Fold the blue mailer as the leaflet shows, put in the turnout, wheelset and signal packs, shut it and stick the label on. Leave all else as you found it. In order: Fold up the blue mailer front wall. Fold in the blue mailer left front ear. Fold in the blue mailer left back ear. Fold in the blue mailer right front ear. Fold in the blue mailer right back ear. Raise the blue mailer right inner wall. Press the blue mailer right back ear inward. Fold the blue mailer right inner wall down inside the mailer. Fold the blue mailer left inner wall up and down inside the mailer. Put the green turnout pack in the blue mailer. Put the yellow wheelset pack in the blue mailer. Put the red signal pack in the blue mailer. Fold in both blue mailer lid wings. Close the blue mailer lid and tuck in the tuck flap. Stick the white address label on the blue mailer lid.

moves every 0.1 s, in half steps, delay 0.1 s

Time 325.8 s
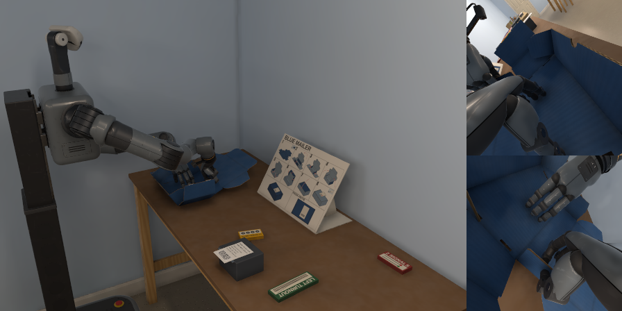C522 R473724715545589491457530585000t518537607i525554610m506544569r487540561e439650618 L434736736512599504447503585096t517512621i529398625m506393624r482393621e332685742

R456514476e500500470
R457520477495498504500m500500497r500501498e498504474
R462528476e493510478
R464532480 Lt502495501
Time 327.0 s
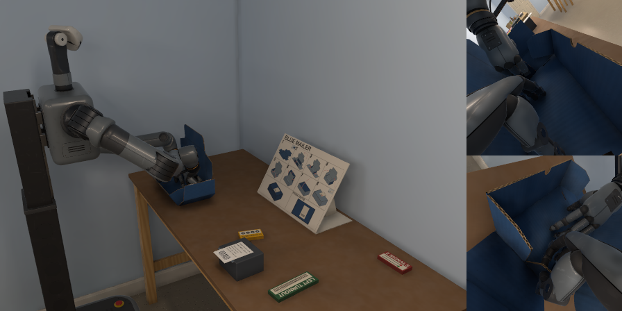C522 R456731706545589491456530585000t518534607i524552609m506545563r486543556e436655606 L434736736512599504447503585096t517512621i529398624m506393624r482393621e332685742

hold
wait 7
Le502510476
Le506516458
Le507516460
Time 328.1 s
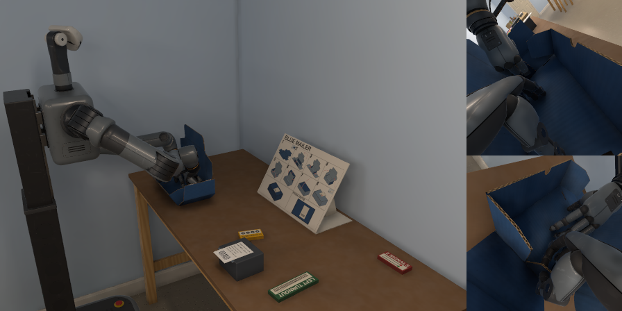C522 R456731706545589491456530585000t518534607i524552609m506545563r486543556e436655607 L434736736512599504447503585096t517512621i529398624m506393624r482393621e333686741

Lt503495501
hold
hold
L497488502
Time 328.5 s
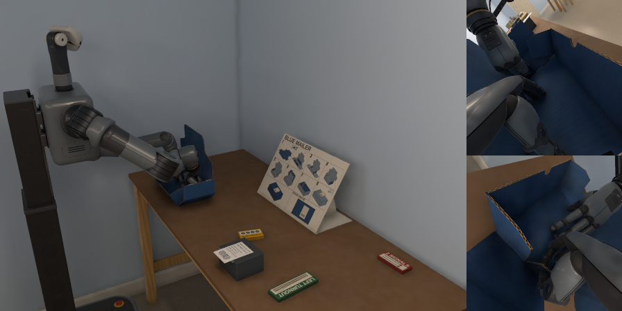C522 R456731706545589491456530585000t518534607i524552609m506545563r486543556e436655607 L434736736512599504447503585096t517512621i529398624m506393624r482393621e334687736

L495444504
L494410512508500504500t499501501i500502501
L485404517512502506500t498504500i501489498e503492518
L479410519513502507500i501487497
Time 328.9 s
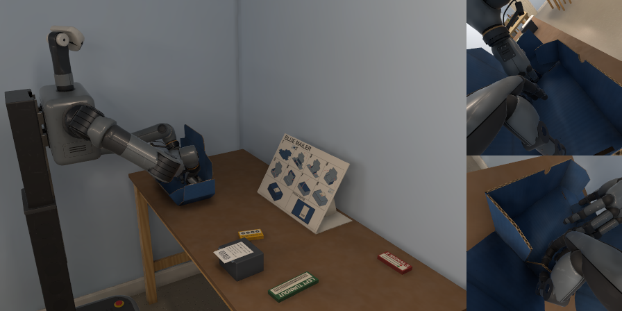C522 R456731706544589491456530585000t518533607i524552608m506545563r486543556e436655606 L432723738510599508448498585093t519509622i528406627m506393624r482393621e333687738

L473420523512502509500t499503499i501490497
L456444534514504512500
L438468547517504512500t499501500
L427482553518504514500
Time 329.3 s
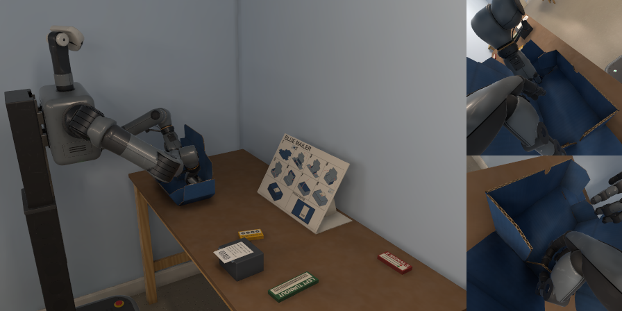C522 R456731706544589491456530585000t518533607i524552608m506545563r486543556e436655606 L424708744503598518450486585096t518513622i529396624m506393624r482393621e332685743

L426484554518504514500e452482536
L427482553518504514500e443464561
L432484549518502514500e439448575
L459492532510502510500e460460550
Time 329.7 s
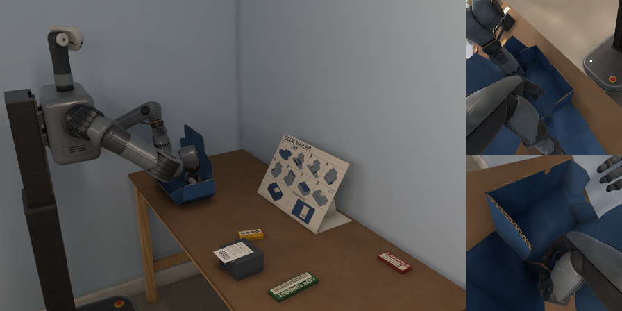C522 R456731706544589491456530585000t518533607i524552608m506545563r486543556e436655606 L407704756495595532454469584096t517513622i529396624m506393624r482393621e321680752

L487498513
L501502502
hold
hold
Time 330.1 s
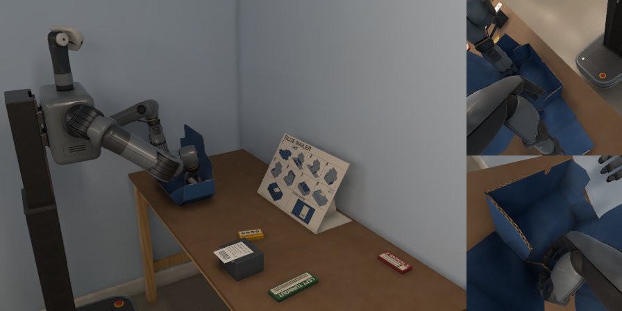C522 R456731706544589491456530585000t518533607i524552608m506545563r486543556e436655606 L403703758492594535456466583096t517513622i529396624m506393624r482393621e316675758

hold
L502504503
Rt500516494 L504504505
hold
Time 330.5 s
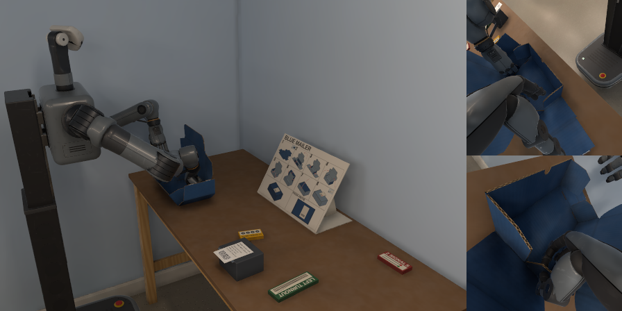C522 R456731706544589491456530585000t518533607i524552608m506545563r486543556e436655606 L403703758492594534456466583096t517513622i529396624m506393624r482393621e316675758

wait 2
Lt505497501i500495498
Lt534477502i501488495m500493499r500497499
Lt557447490i503473484m500479495r499488496
Lt554420470i504466476m500468489r498479491
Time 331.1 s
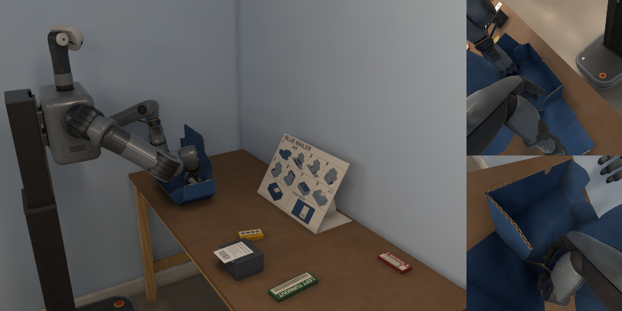C522 R456731706544589491456530585000t518533607i524552608m506545563r486543556e436655606 L404703759492594535456466583096t526508624i529393623m506391624r482393621e316675758

Lt518411454i503471475m500469485r497468479
Lt488432461m500480487
Li501495494m500490491
Lt487488494i500501500m500496496
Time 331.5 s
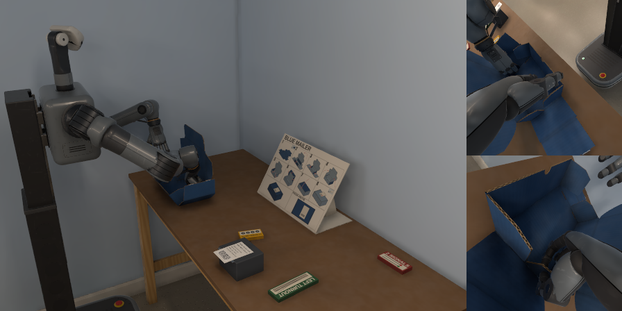C522 R456731706544589491456530585000t518533607i524552608m506545563r486543556e436655606 L404703759492594535456466583038t576412582i533359599m506355610r479361603e316675758

Li498516510m500508505r500503503
Lt501502502i496539512m500532513r502521513
Lt503504503i495550505m500552509r504545514
Lt504504503i496540495m500549499r505553503
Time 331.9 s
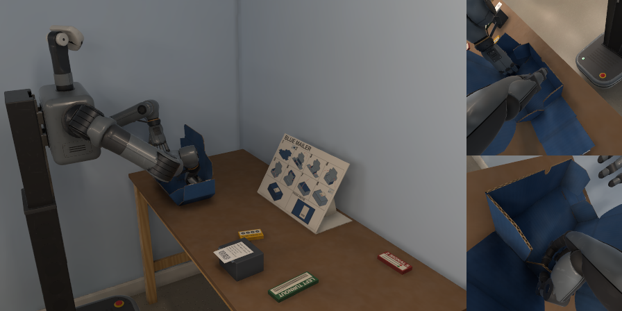C522 R456731706544589491456530585000t518533607i524552608m506545563r486543556e436655606 L404703759492594535456466583013t563400576i531378611m506364614r479364604e316675758

Lt503503502m500529494r504541493
hold
Li500503498m500505497
hold
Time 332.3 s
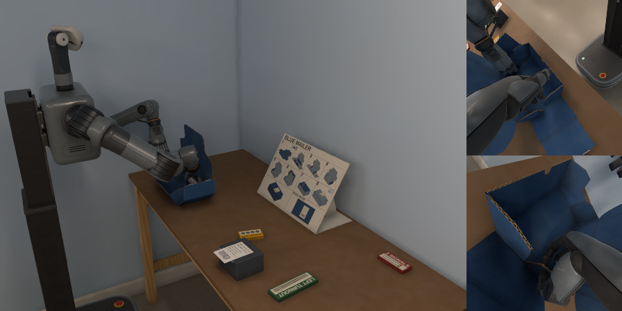C522 R456731706544589491456530585000t518533607i524552608m506545563r486543556e436655606 L404703759492594535456466583000t567404579i527417606m506412613r484419606e316675758

Le503510490
Le511524471
Le518534454
L502502499e521534449
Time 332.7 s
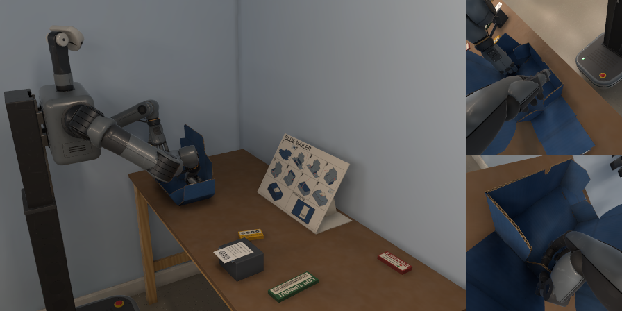C522 R456731706544589491456530585000t518533607i524552608m506545563r486543556e436655606 L404703759493594534456466583000t567404579i527419605m506415611r484421605e317678756

Le522530450
hold
hold
L500544500e476494511
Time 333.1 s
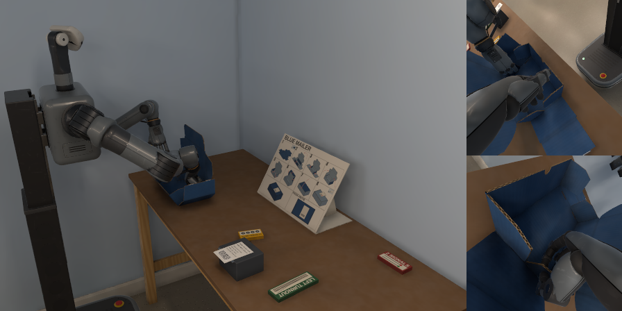C522 R456731706544589491456530585000t518533607i524552608m506545563r486543556e436655606 L404703758493594534456466583000t567404579i527419605m506415611r484421605e321683747

L499582498e463494508
L501570502
L509536506
L520516510
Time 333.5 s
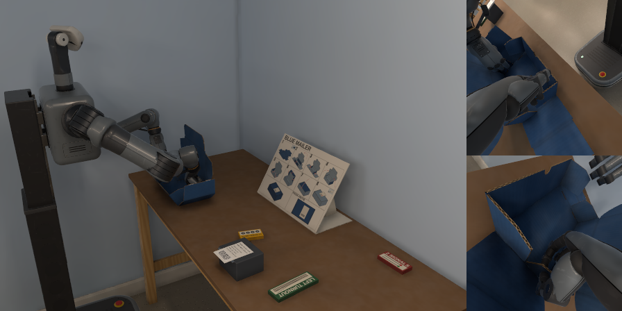C522 R456731706544589491456530585000t518533607i524552608m506545563r486543556e436655606 L403715758492594535456466583000t567405579i527419605m506415611r484421605e317683748

L527512515
L529514518
L531514517
L529518515
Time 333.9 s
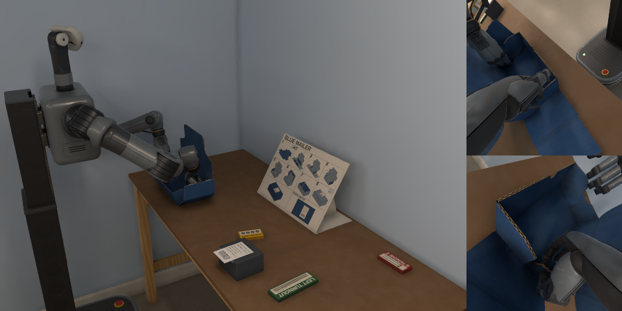C522 R456731706544589491456530585000t518533607i524552608m506545563r486543556e436655606 L408717761492594534456466583000t567405579i527419605m506415611r484421605e321682749

L527518515
L517518509498496507500
L509516506493494513500
L502516503493494513500
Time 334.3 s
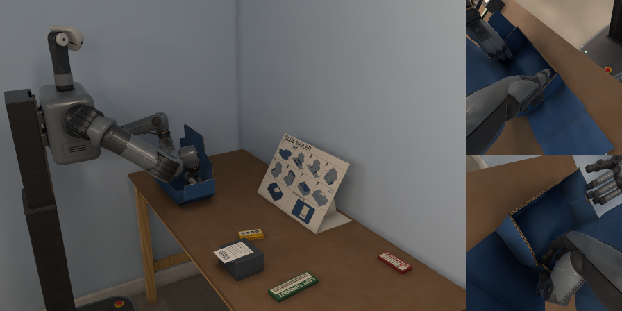C522 R456731706544589491456530585000t518533607i524552608m506545563r486543556e436655606 L413721764490594534455466583000t567405579i527420604m506415611r484421605e327681750

L500516503496496511500
L498514501499498508500i500498501
Lr500500501
Li500497501
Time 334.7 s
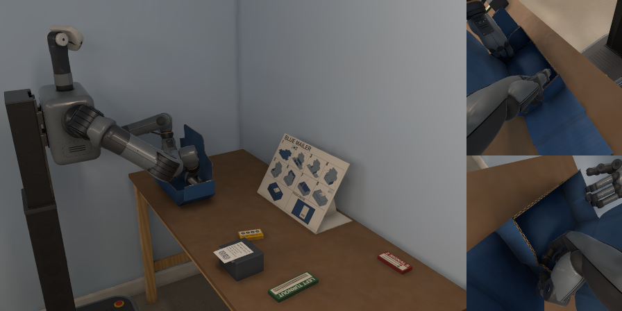C522 R456731706544589491456530585000t517533607i524552608m506545563r486543556e436655607 L414722763483594529455467583000t567405579i527420604m506415611r484422604e331681751

hold
Lr500499502
hold
Lr500498502
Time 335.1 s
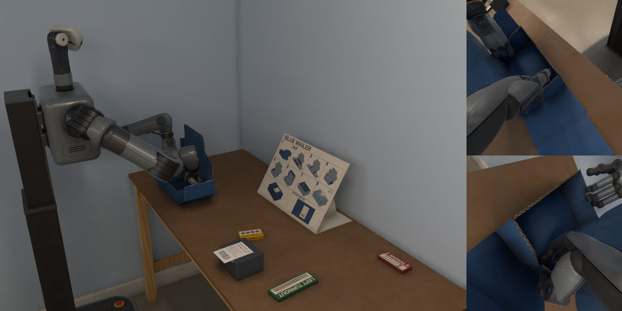C522 R456731706544589491456530585000t517533607i524552608m506545563r486543556e436655607 L414722763484594528455467583000t567405579i527420604m506415611r484422605e331681751

hold
Li500498501
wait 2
R502502503500500500500
hold
Li500498501
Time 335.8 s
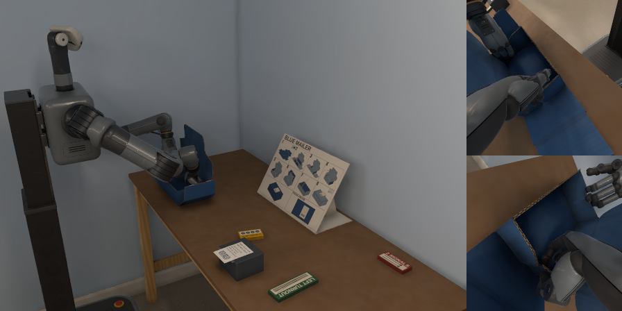C522 R456731706544589491457530585000t517533608i524552608m506545563r486543556e436655606 L414722763484595528455467583000t567405579i527419605m506415611r484422606e331681751

Lr500497500
R501502502500500500500
hold
hold
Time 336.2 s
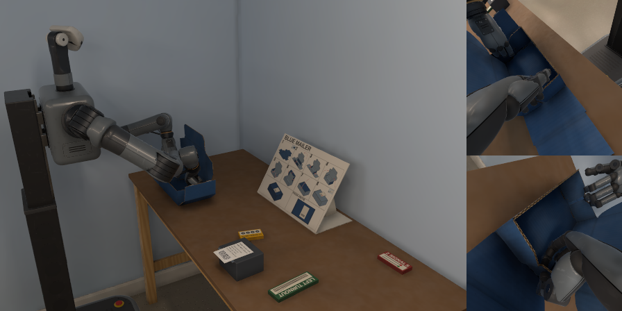C522 R456731706544589492457529586000t517534608i524552609m506545563r486543556e436655606 L414722763484595528455467583000t567405579i527419605m506415611r484421605e330681751

R501502504
hold
Rt500508497i499493496
Rt500501500i500499500 Lr500499501
Rt500499500i500501500
Rt500498500i500502500
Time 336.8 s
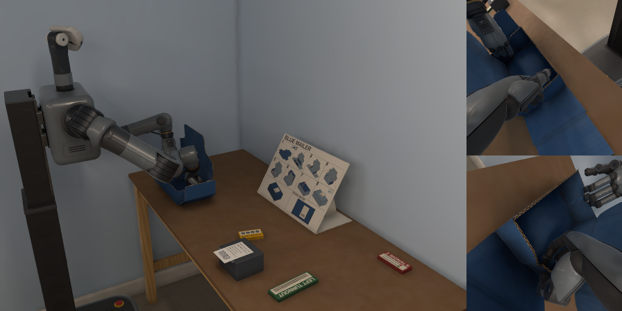C522 R456731706544589492457529586000t517533608i524552609m506545563r486543556e436655606 L414722763484595528455467583000t567405579i527419605m506415611r484421605e331681751

Rt500498499i500503499
Rt500497500i500503500 Lr500499502
Rt500494500i501509500m500499504r500499504
Rt500497500m500498507r500498506 Li500499501
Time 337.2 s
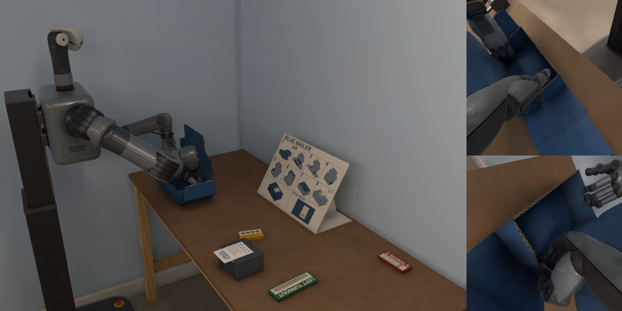C522 R456731706544589492457529585003t517531608i525555608m506545563r486543556e436655606 L414722763484595528455468583000t567405579i527419605m506415611r484421605e331681751

Rt501500500m500499508r500498508 Lr500498501
Rt500502500m500500507
Rm500501505r500500504
hold
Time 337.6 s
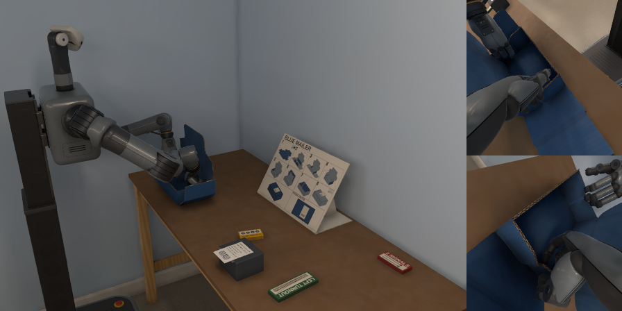C522 R456731706544589492457529585008t517529608i525563609m506543571r487540564e436655606 L414722763484595528455468583000t567405579i527419605m506415611r484422606e330681751

R494484505496498501500m500500502
R479452509r500500501
R476426505501502504500 Lr500497500
R486420495507504510500
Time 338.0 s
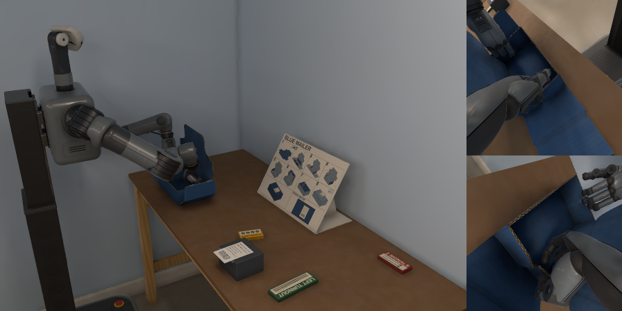C522 R454726706544589491456531584008t517529608i525563609m506544575r487541566e437653606 L414722763484595528455468583000t567405579i527419605m506415611r484422606e330681751

R499424486515506516500 Li500498501
R507430477521508521500
R516438465525508523500
R526446452525508523500
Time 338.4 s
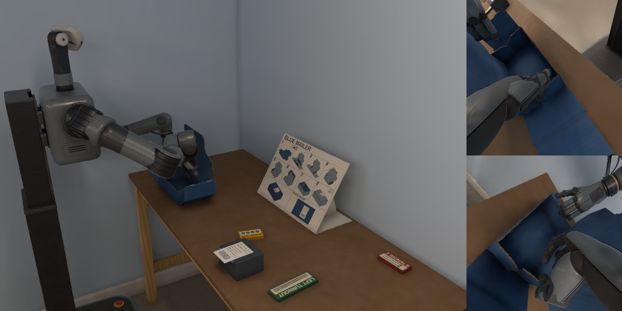C522 R452709704534594499457517589008t517529608i525563609m506544575r487540567e438647596 L414722764484595528455468583000t567405579i527419605m506415611r484421605e331681751

R534458436526508521500 Lr500499501
R542468423529508518500
R536478435523506513500
R520490467510504507500
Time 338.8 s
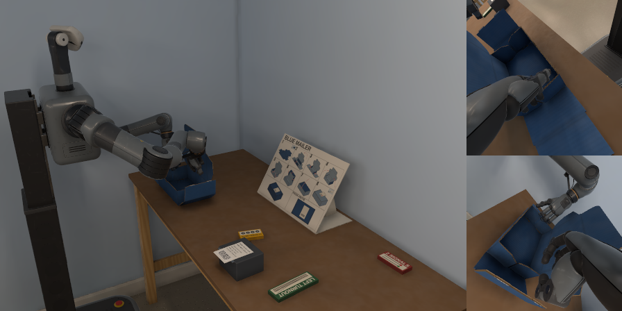C522 R458699691520596517462492592008t517529608i525563609m506544575r487540567e433639578 L414722763484595528455468583000t567405579i527419605m506415611r484421605e331681751

hold
L495516504
hold
R502502503500500500500
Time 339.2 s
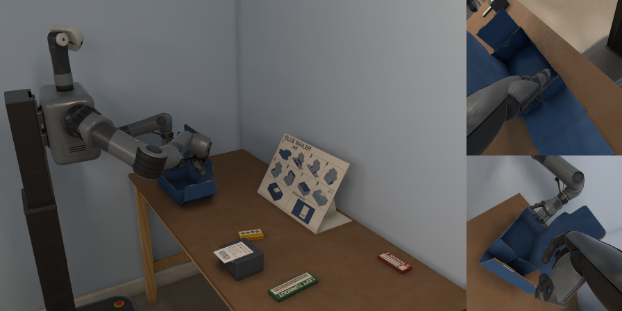C522 R461698686518596521464486592008t517529608i525563609m506544575r487540567e431637574 L414722763484595528455468583000t567405579i527419605m506415611r484421605e331681751

hold
Rt500500501i500502502m500500501
Rt500493508i501510511m500501512 Li500497500
Rt499478515i502526516m500515534
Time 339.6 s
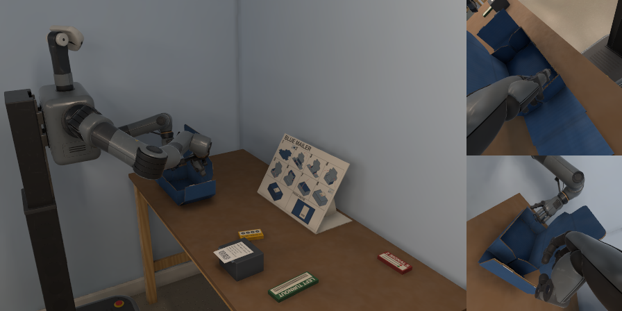C522 R461698687518596521464486592008t517529608i525563609m506544575r487540567e431637574 L414722763484595528455468583000t567405579i527419605m506415611r484421605e330681751

R501502502t500465513i503536512m500538545
Rt500466506i503531504m500558536 Li500498501r500499502
Rt501478500i501515499m500545516
Ri501506498m500526502
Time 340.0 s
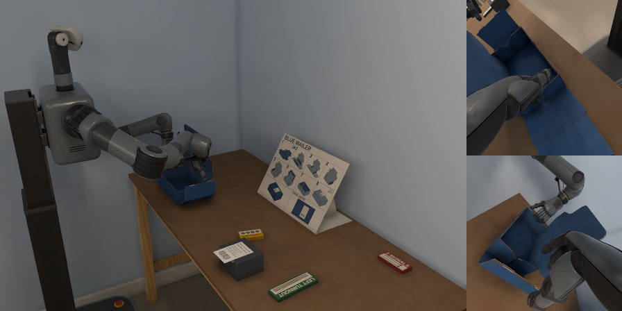C522 R461698687518596521464486592075t516497624i528600625m506577622r487540567e431637574 L414722763484595528455468583000t567405579i527418604m506415611r484421606e330681751

Rm500512499 Lr500498501
Li500499501
R502504486t500505501i500497500m500492500
R504506459t500511502i499491500m500488500
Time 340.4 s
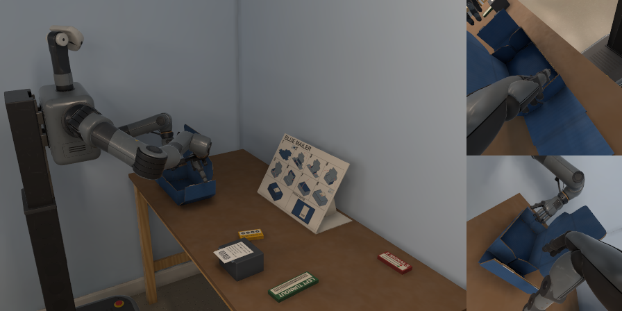C522 R461698687518596521464486592096t517488622i529602625m506606624r487540567e431637574 L414722763484595528455468583000t567405579i527418604m506415611r484422606e330681751

R504506439t500512501i499491499m500488500
R503506432t500513500i499494498m500489500
R509510436500498503500t500511500i499494499m500488500 Lr500497500
R519518445t500512500i499490500m500488500
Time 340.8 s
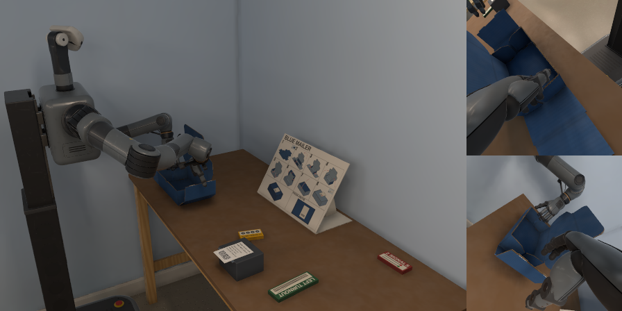C522 R461699675518596522464486592074t517501624i528591625m506592624r487540567e427633566 L414722763484595528455468583000t567405579i527419605m506415611r484422606e330681751

R526524455t500513500i499487500m500488500 L497516502502500506500
R527526457t500511500i499488500m500495500 Li500499502
R520534467t500503500i500495500m500495500
R509550488t500502500i500497500m500497500e501516504
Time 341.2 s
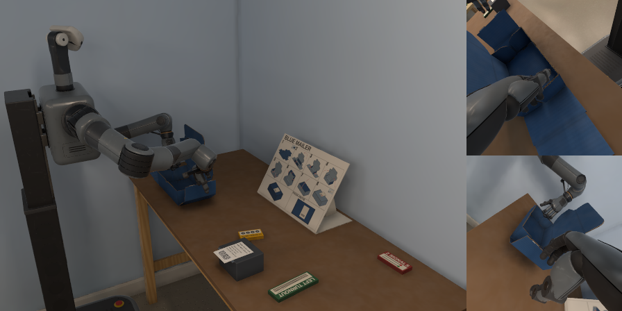C522 R466703664517596522463486592046t517515624i526578625m506578625r487540567e423631562 L414722763484595528455468583000t567405579i527419605m506415611r484421605e330681751

R499558508i500498500m500498500 Li500498501r500499501
R496556521t501515498i499492499m500493499r500500498
R489546529500500500500t500501500i500499500m500499500r500499500
R484532535503500500500t499499500m500501500r500500501 Li500497501r500499501
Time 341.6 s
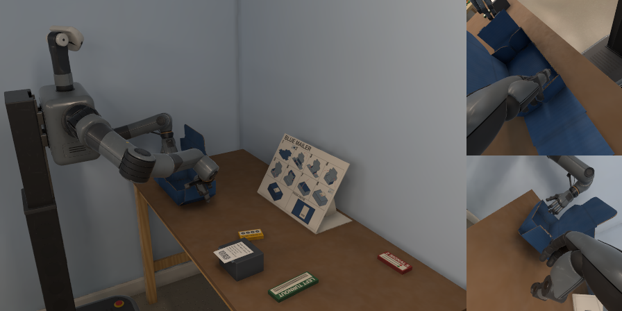C522 R466714664517596522463486592038t517519623i526574625m506574624r487540566e424636564 L414722763484595527455468583000t567405579i527420605m506415611r484421605e330681751

R479510549504500502500r500500501
R471488565505498506500i500502500
R472476569506496511500 Li500497500
R477482558504494512500
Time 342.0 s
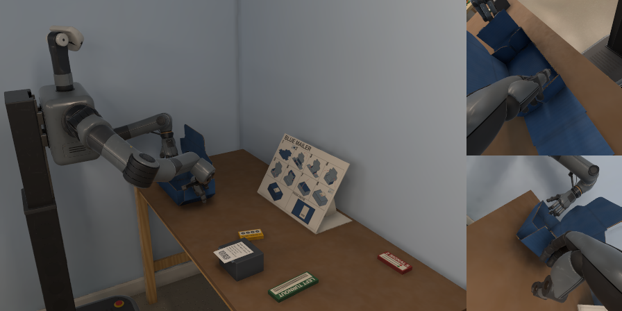C522 R461717673515596524463482591040t517519624i526575625m506575624r487540567e426642569 L414722763484595528455468583000t567405579i527420605m506415611r484421605e330681751

R484490548505494514500
R484496542508494514500e512514526
R486500541510496513500e509518526
R485502539508494514500
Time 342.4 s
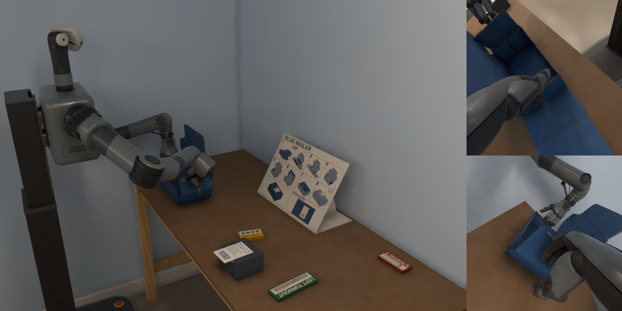C522 R456714684504596529461475589040t517518624i526575625m506575624r487540567e429646575 L414722763484595528455468583000t567405579i527419604m506415611r484421605e330681751

R485506537509494516500
R487508535509494516500
R492510532508494514500 Li500499501
R493512528508494514500
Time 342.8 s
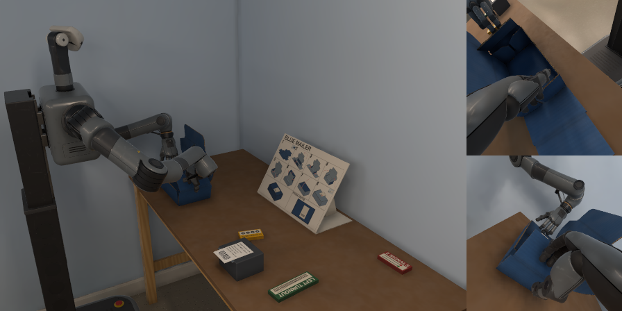C522 R452714692493593536461464585040t516518624i526574624m506575624r487540567e429651581 L414722763484595528455468583000t567405579i527418604m506415611r484421605e330681751

R494512522509496511500i500502501
R493514518508498507500i500503501 Lr500498502
R494516515508500504500 Li500499501
R497518512507500502500
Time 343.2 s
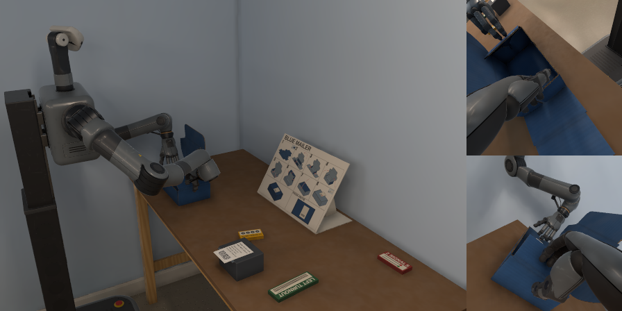C522 R450716697484590541461456581040t516518623i526574625m506575624r487540567e429657586 L414722763484595528455468583000t567405579i527419605m506415611r484422605e330681751

R499520511i500502500 Lr500498501
R499520511
R499520508i500500499 L495514504
R499520506496500498500i500499500 L495512504
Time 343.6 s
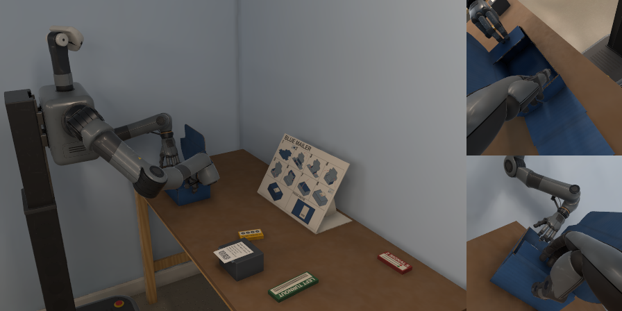C522 R449719699483588544462453579041t516518623i526577625m506575624r487540567e427660588 L414722763485595528455468583000t567405579i527419605m506415611r484421606e330681751

R499522506492500496500m500500501 L496510501
R499524508484500492500i500499500 L496508501
R499524508477500490500e524476515
R499520511474500489500m500499500 L497508502i500500501r500499500
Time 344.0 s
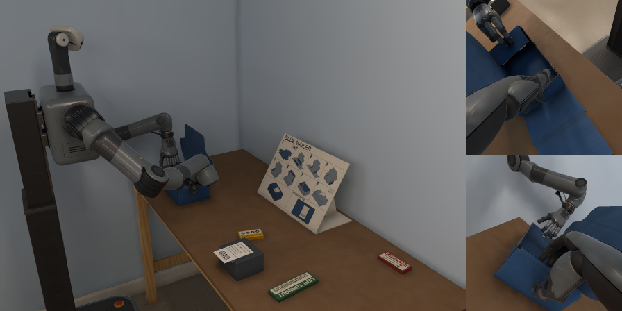C522 R448723700485591539460458582041t516518623i526576625m506576625r487540567e428660590 L414721763484595528455468583000t567405579i527419605m506415611r484421606e330681751

R499514508480502490500i500499500m500499500
Rm500498500
R502506499 Li500499500r500499500
Ri500499500r500500501 Lr500501500
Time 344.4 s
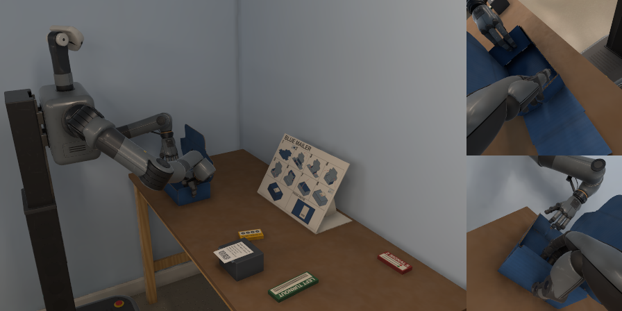C522 R448726701491596527459472587041t516518623i526576625m506576625r487540566e432656592 L414721764483594528455467583000t567405579i527420605m506415611r484420606e330681751

Ri500499500
R503508500r500500502 Li500498500
R503516500494500499500
R502524499493500498500i500499500 Lr500499500
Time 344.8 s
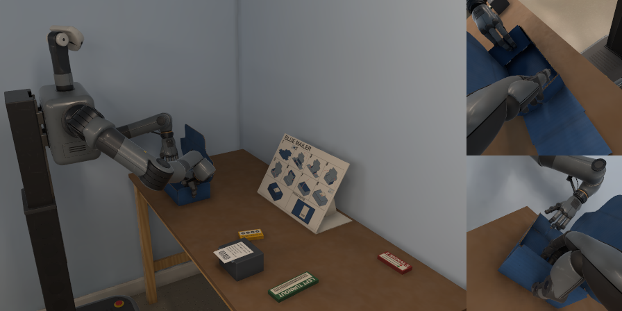C522 R448726701492596527458472586040t516518623i526575625m506575625r487540566e432656592 L414721764483594528455467583000t567405579i527420605m506415611r484422606e331681751

R500534500494500499500
R499542498
R501540494r500499506 Li500498501
R501538492495500506500
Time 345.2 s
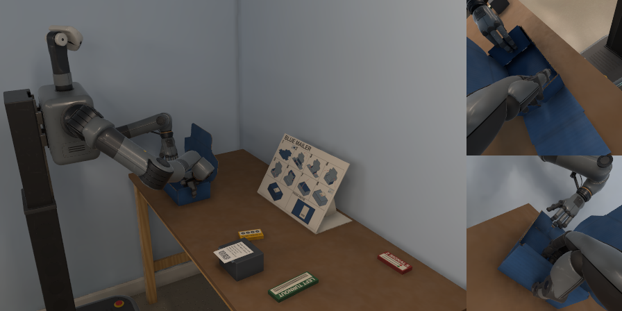C522 R448727702495597526457475587040t516518623i526575625m506574625r487541561e432656593 L413721764483594528455467583000t567405579i527420604m506415611r484421606e331681751

Rr500498508
Rm500500499r500498509 Li500497501
Rr500498510
R501536492
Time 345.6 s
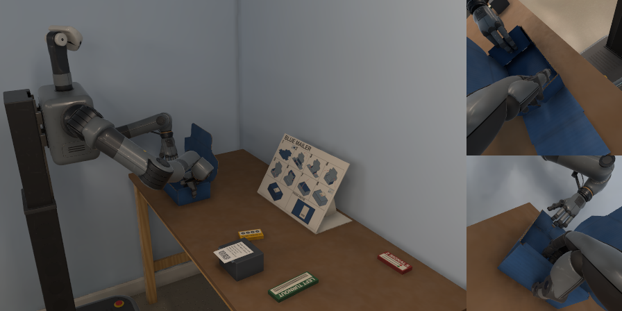C522 R448727702496597526457475587040t516518623i526575625m506574625r487541561e432656593 L413721764483594528455467583000t567405579i527420604m506415611r484421606e331681751

R500536493m500501500r500498511
R498536497
R496536501r500499511
R495536504r500500511 Li500498502
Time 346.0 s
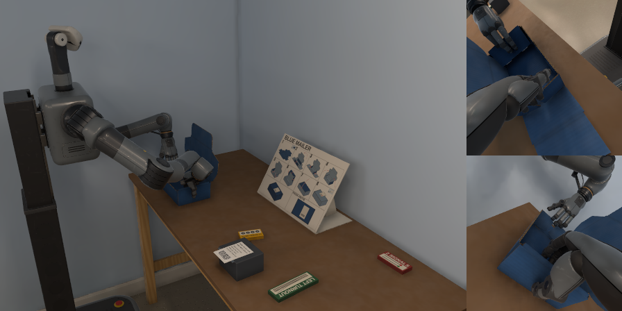C522 R448727703497597526457476587040t516518624i526575625m506575624r487539562e433656593 L413721764483594528455467583000t567405579i527419604m506415611r484421605e331681751

R494536505r500500512
hold
Rr500500513
Rr500501513
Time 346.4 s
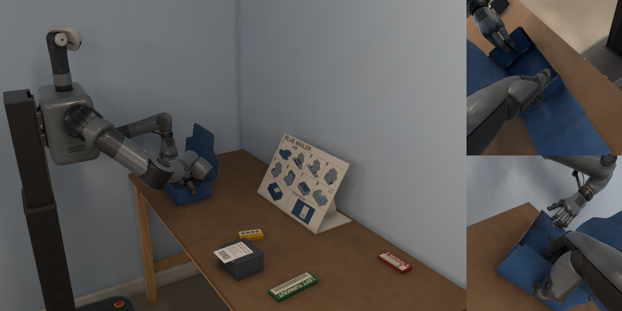C522 R447727704497597525457476587041t516518624i526575625m506575624r487538563e433656594 L413721763483594528455467583000t567405579i527419605m506415611r484421605e331681751

Rt501501500i500501500
Ri500501500r500502513
R498530497t501500500i500499500m500496500r500502506 Li500498500
R499522496493500508500i500499500r500502504
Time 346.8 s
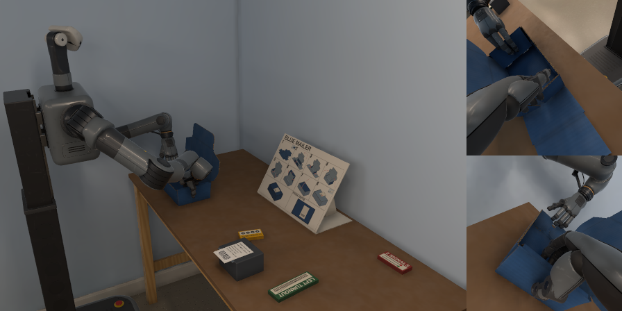C522 R447727704497597525457476587042t517518624i526576625m506575624r487538564e433656594 L413721763483594528455467583000t567405579i527419605m506415611r484421605e331681751

R501516494490500507500t500501500m500501500r500502503
R502514493t500507499i500497499m500499499r500501502
R504512492r500500501
R504508492496498505500t500507500i500497500m500497500r500500501
